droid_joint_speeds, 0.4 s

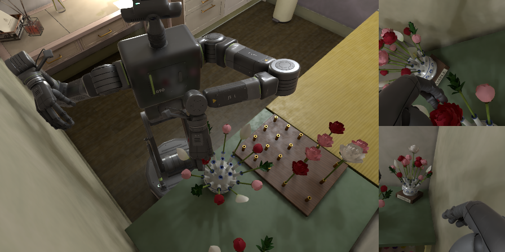R joints 137 141 -59 136 -49 101 -156, 93 -377 419, 26 44 -86, 96 -10 25, 96, tips 15 -12 123, 21 106 124, 4 106 125, -13 107 122, -28 104 102. L joints 103 21 -90 119 69 -88 67, 383 2 311, 2 22 -97, -89 45 8, 47, tips 16 -17 124, 24 -79 125, 6 -79 125, -10 -43 56, -22 -42 51. Torso joints 384. Base. Camera 734 -155 1092, -53 18 -83, 37 93 -3

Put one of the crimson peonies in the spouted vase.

[0.00, 0.01, 0.00, 0.00, 0.00, 0.00, -0.01, 0.00, 0.000, 0.000, 0.000, 0.000, 0.000, 0.000, 0.000, 0.000, 0.000, 0.000, 0.000, 0.000, 0.000, 0.000, 0.000, 0.07, -0.03, 0.04, -0.04, 0.08, -0.02, -0.02, 0.50, -0.001, 0.034, 0.005, 0.000, -0.014, 0.000, -0.001, -0.022, 0.004, 0.000, 0.000, 0.000, 0.000, 0.000, 0.000, 0.001, 0.000, 0.000, 0.000]
